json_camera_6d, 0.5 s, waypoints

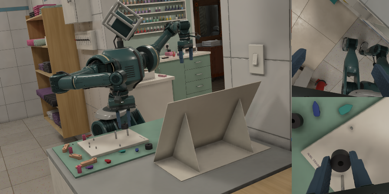R -93 121 1409, 11 97 21, -98 14 -13, 30. L 251 -231 1996, 11 97 22, -58 24 -78, 110. Base. Camera 529, -11 -97 -22
{"right": {"position": [-0.093, 0.121, 1.409], "rotation": [0.158, 0.195, -0.968, -0.982, 0.136, -0.133], "gripper": 0.030}, "left": {"position": [0.251, -0.231, 1.996], "rotation": [0.807, 0.049, -0.589, -0.581, 0.244, -0.776], "gripper": 0.110}, "base": [0.000, 0.000, 0.000]}

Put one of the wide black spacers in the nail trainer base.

{"right": {"position": [-0.095, 0.089, 1.493], "rotation": [0.159, 0.206, -0.966, -0.982, 0.136, -0.133], "gripper": 0.000}, "left": {"position": [0.251, -0.231, 1.996], "rotation": [0.807, 0.048, -0.589, -0.581, 0.243, -0.776], "gripper": 0.110}, "base": [0.000, 0.000, 0.000]}
